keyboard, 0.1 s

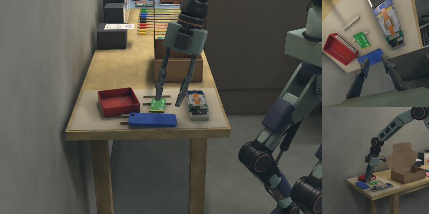R 18 455 991, -26 95 -17, 95 22 -24, 42. Camera 524, 0 44 90, 100 1 0

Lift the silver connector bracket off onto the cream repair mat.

> d5 r1 w2 k3 e9 l3
